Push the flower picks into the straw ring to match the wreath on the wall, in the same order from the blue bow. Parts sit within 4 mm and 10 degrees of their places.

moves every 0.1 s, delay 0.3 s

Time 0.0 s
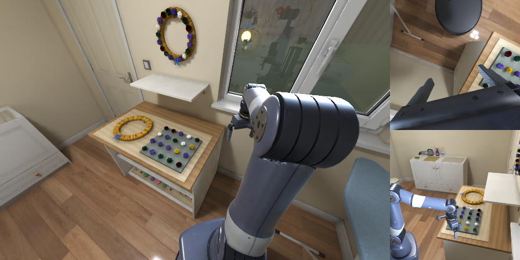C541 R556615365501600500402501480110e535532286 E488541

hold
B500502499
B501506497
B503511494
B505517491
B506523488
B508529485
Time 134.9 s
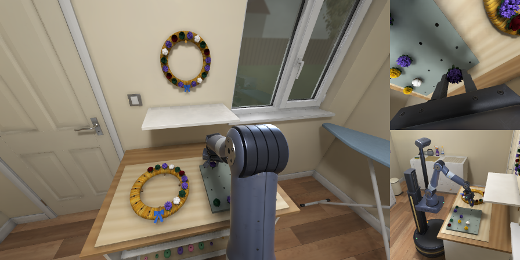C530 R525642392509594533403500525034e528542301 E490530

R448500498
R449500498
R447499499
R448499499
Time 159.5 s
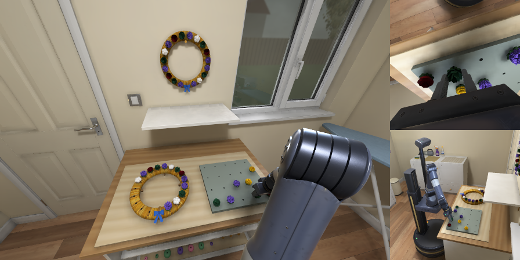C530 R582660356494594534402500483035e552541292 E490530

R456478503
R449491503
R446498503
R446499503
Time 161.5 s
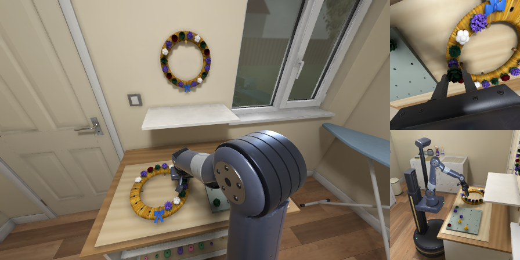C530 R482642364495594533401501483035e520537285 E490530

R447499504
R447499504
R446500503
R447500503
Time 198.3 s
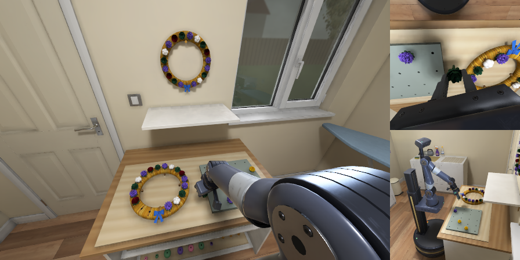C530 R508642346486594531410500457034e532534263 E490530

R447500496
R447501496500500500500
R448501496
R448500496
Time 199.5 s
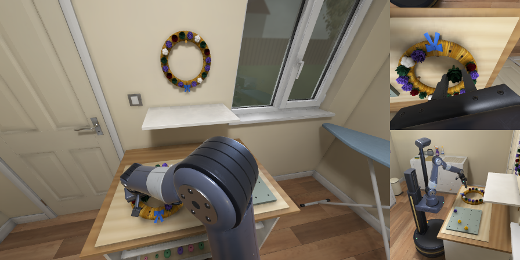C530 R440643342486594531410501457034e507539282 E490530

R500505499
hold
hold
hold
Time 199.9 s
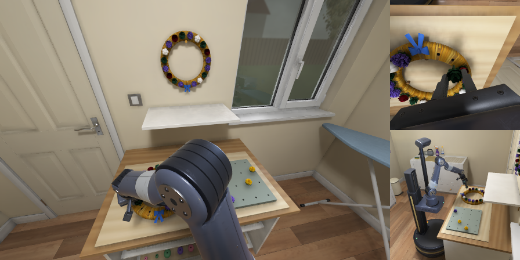C530 R434649341485594531410500457034e499543285 E490530

hold
hold
R502499500
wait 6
R501506500
R501512501
R501514501
R501513500
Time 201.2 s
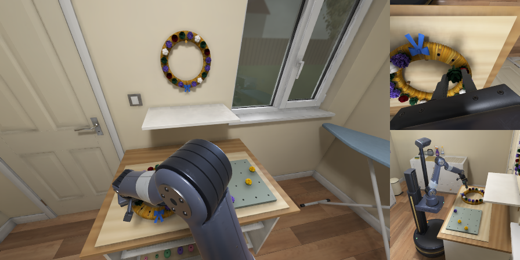C530 R434649341485594531410500457034e499543285 E490530

R501513500
R500512500
R501514500
R501518500
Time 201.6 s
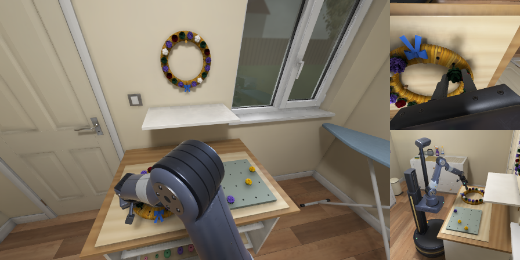C530 R434655341485594531410500457034e497545287 E490530

R501519500
R501517500
hold
R502510500
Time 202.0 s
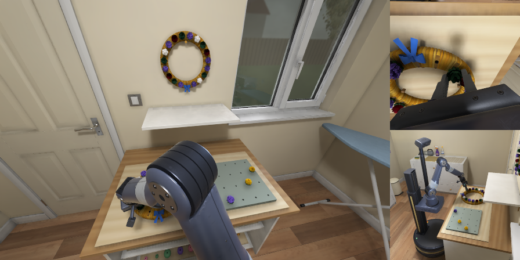C530 R434660342485594531410500456034e494546289 E490530

hold
hold
R502504500
R502499500499500499513
R502498499
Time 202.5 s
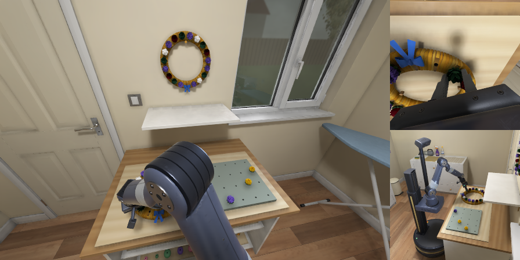C530 R434661342484594532410500456034e493547290 E490530

hold
R501498500
R501497500
R501493500
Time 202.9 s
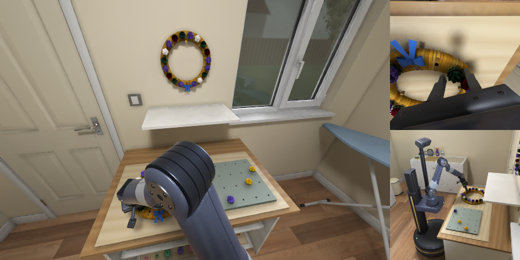C530 R434661341485594531410500456047e494547289 E490530

R501486500
R506475500500498500500
R514467501500496500500
R530473502500493500500
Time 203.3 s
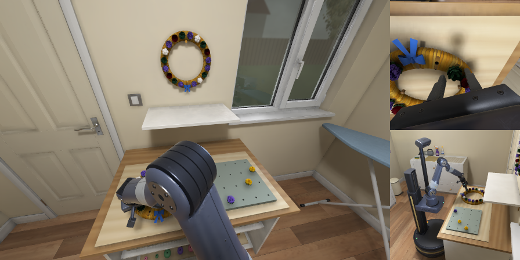C530 R434659341485594531410500456047e494546289 E490530

R544485503500491500507
R552493504500490500500
R553497505500490500500
R553500505500490500500
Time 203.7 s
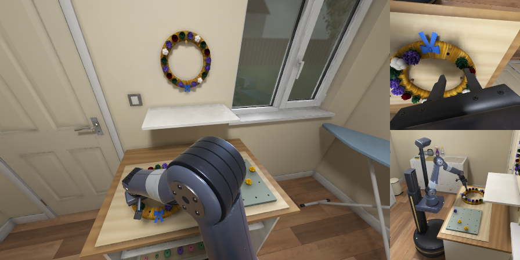C530 R443648342483594530414500449047e504541284 E490530

R554500504500490500500
R554500504500490500500
R553500504500490500500
R552500504500490499500
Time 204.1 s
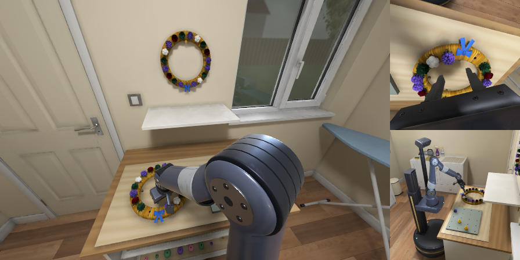C530 R466647344478594527422500437054e518537279 E490530

R553500504500489499500
R553500505500489500500
R554500505500490500500
R554500505500490499500
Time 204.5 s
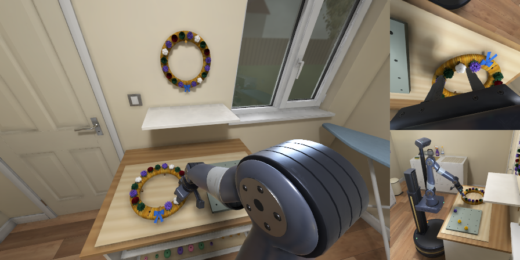C530 R486647345475594523431499428054e527535274 E490530

R553500504500489499500
R553500505500489499500
R553501505500490499500
R554503505500490499500
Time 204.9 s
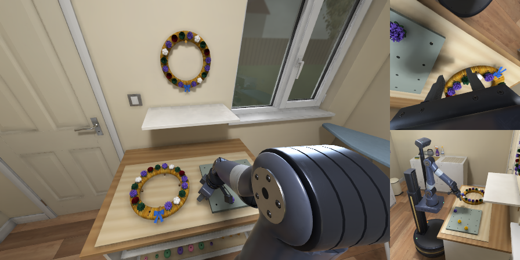C530 R512647347471594519445499417054e531535273 E490530

R551505505500490499500
R542511504500491499500
R530517503500493499500
R517517501500496499500
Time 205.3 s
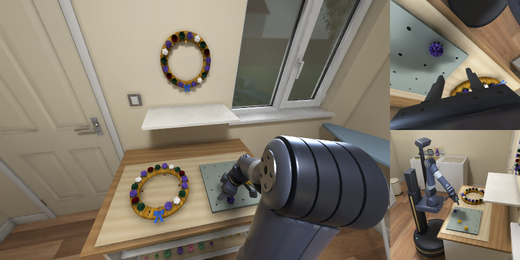C530 R535648349468594515458500409054e535535279 E490530

R507512501
R502506500
hold
hold
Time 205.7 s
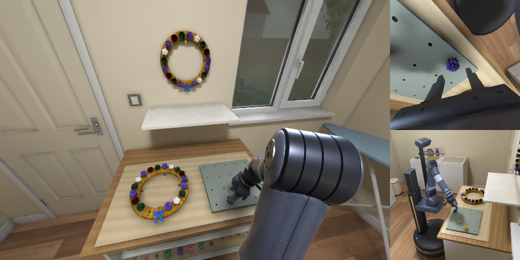C530 R545653350467594512465500406054e541538287 E490530

hold
hold
hold
R499500500
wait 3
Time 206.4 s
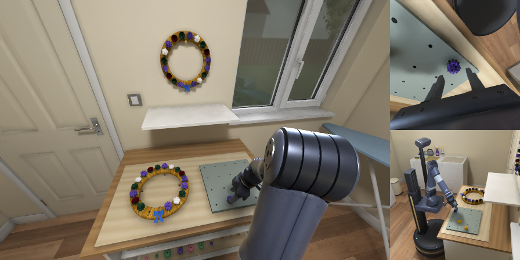C530 R546655350468594512465500406054e542538289 E490530

R500505500
R500510500
R499514500
R500515500500500500491
R500513500
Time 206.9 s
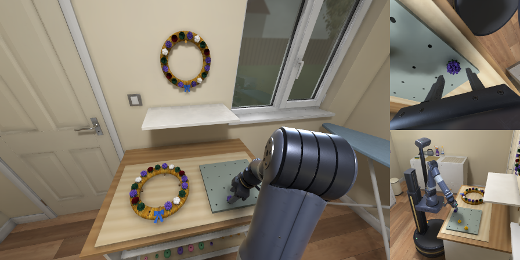C530 R545656350468594512465500406054e542538289 E490530

R500510500
R500505499
hold
hold
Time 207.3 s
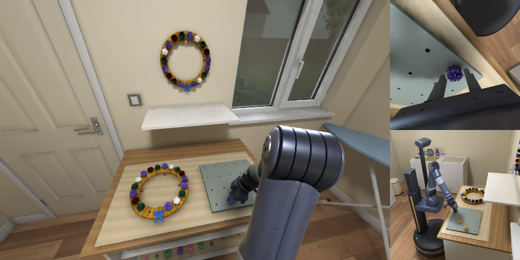C530 R545662350468594512465500406045e544540294 E490530

R500500500500500500460
R500500500500500500460
R500500500500500500460
hold
hold
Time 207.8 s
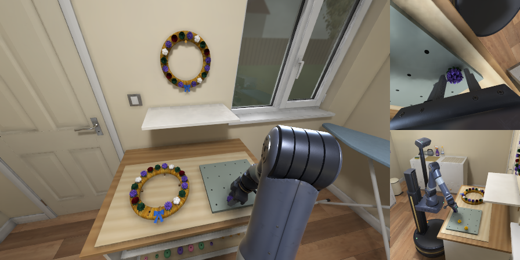C530 R545663350468594512465500406042e545541295 E490530

hold
R500493500
R500484500
R499470499
R495460499
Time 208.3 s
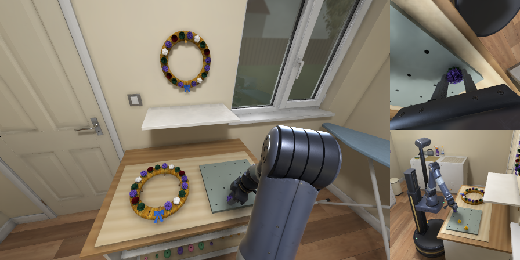C530 R545663350468594511465499406035e545541295 E490530

R481461497
R465467495
R453480492
R448492492
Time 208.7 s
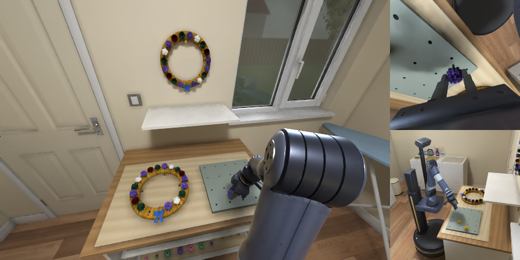C530 R544649350468594512465500406035e541537286 E490530

R445499492
R445500492
R445500492
R445500492
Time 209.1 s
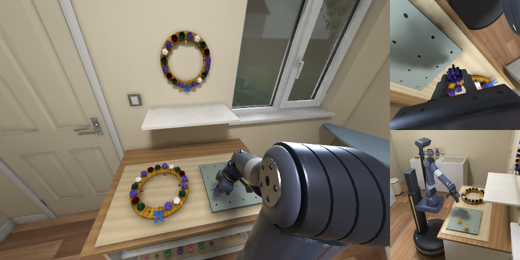C530 R526642348469594512465500406035e534535275 E490530

R445501492
R445501492
R445500492
R445500493
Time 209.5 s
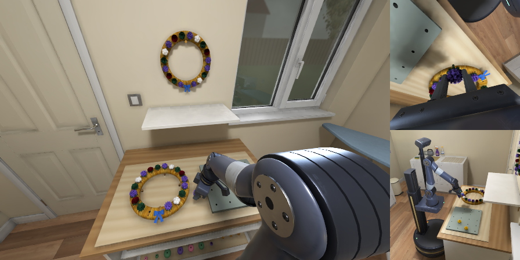C530 R499642344469594512465500406035e531534271 E490530

R445500493
R444501493
R445501493
R448503493
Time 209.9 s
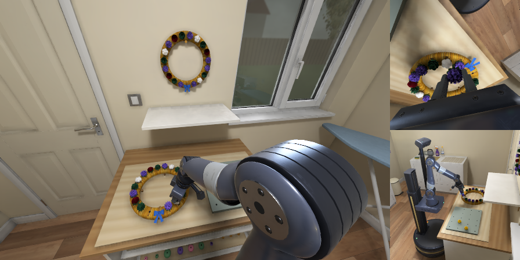C530 R475642341468594512465500406035e527535274 E490530

R455509494
R467515495
R482516498
R494513499
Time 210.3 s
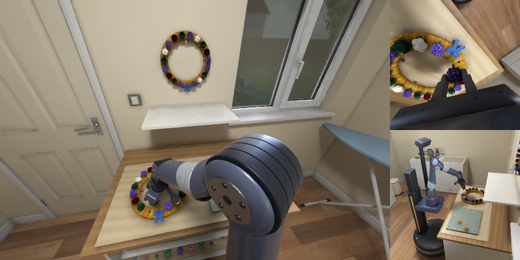C530 R454643338468594512465500406035e518537280 E490530

R499507500
hold
hold
hold
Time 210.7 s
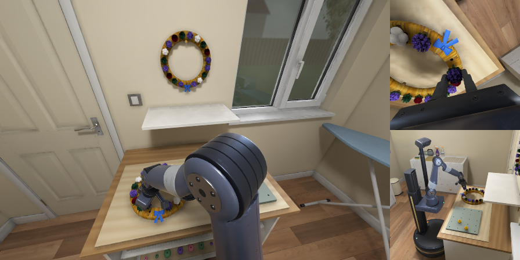C530 R445649337468594512465500406035e510539284 E490530

hold
hold
R502499500
hold
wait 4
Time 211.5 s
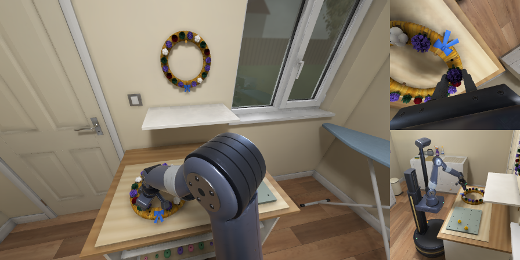C530 R445649337467594512465500406035e510539285 E490530

hold
R501503500501499503500
R501507502502500505500
R501508502
R501508500500500501500
R501509500
R501510500
R501511500
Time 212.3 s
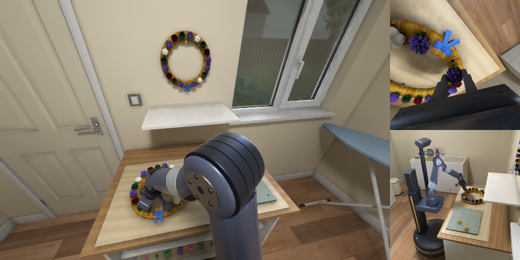C530 R445652338463592514465500406035e510540286 E490530

R501513499
R501514500
R501518500
R501519500
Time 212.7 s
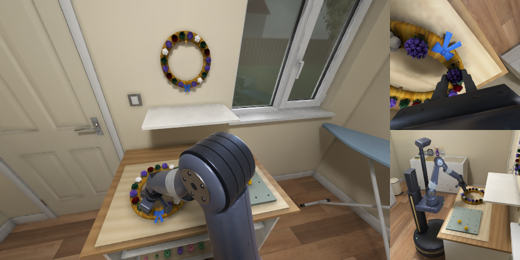C530 R445657337463592513466500406035e507541288 E490530

R501516500
R501511499
R501510499
hold
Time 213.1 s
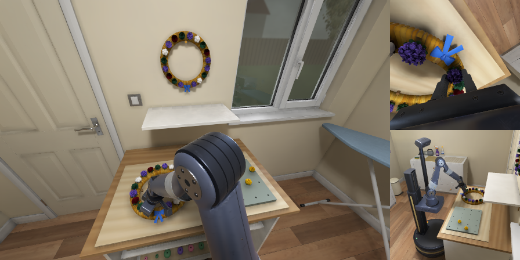C530 R445661338462592513466500406035e505542291 E490530

hold
R501504499
R502499499499500499512
R502498499
hold
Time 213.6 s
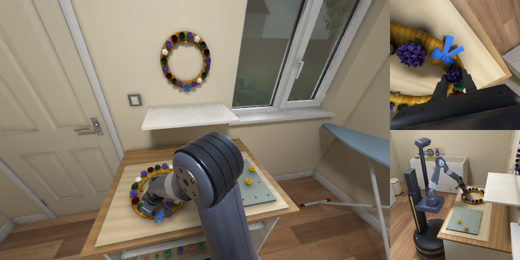C530 R444661338462591514466500406035e505543291 E490530

hold
hold
hold
R500498500
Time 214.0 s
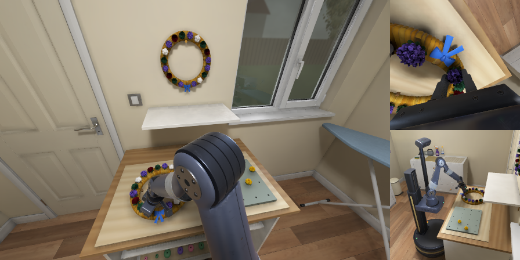C530 R445661337463592513466500406035e505542290 E490530

R500493500
R501486500
R502474500
R505463500
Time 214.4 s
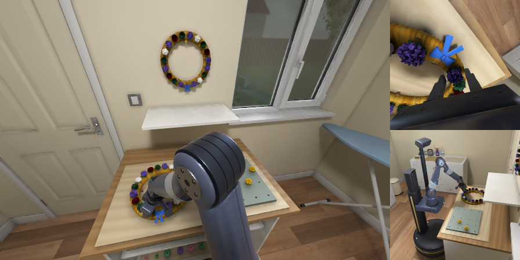C530 R445661337463592513466500406047e505542290 E490530

R517458500
R529460501500500500540
R540467502500500500540
R545475503500500500540
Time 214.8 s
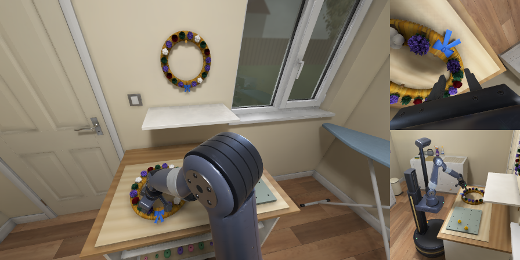C530 R445653338463592513466500406047e511539285 E490530

R549480503500500500540
R551484503500500499540
R552486503500500499535
R553487504
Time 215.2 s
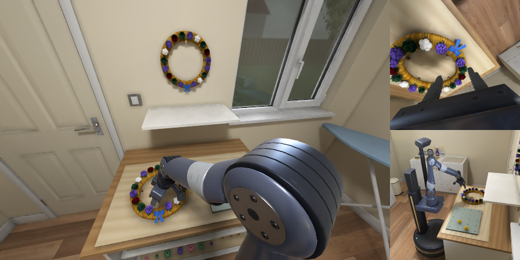C530 R459637338463592513465500406062e525535273 E490530

R552488504500500500500
R550489503
R544491503
R536492503
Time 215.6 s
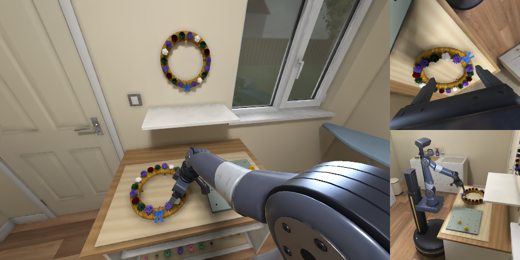C530 R483629340463592514465500406102e532534263 E490530

R525495502
R515497501
R507499501
hold
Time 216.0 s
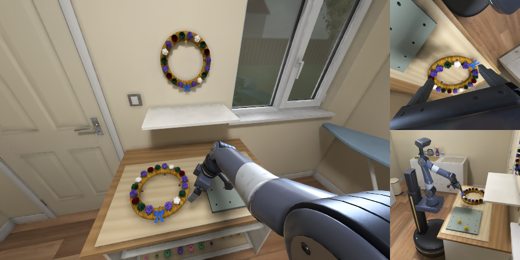C530 R502624341463592514465500406110e533534257 E490530

hold
hold
hold
hold
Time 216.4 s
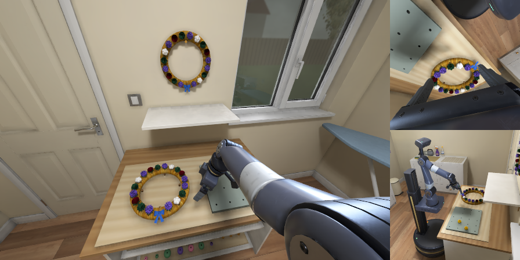C530 R506624341463592513466500406110e532534256 E490530

hold
hold
hold
hold
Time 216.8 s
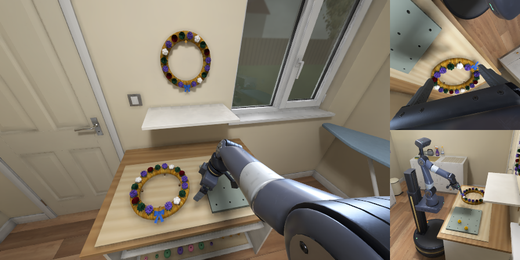C530 R506624341463592513465500406110e532534256 E490530

hold
hold
hold
hold
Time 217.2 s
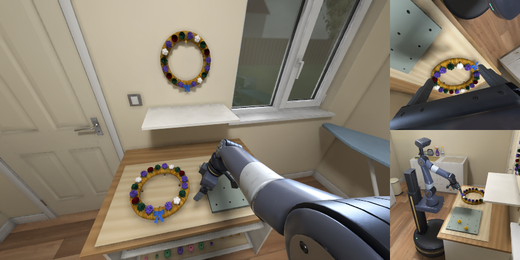C530 R506624341463592513465500406110e532534256 E490530

done
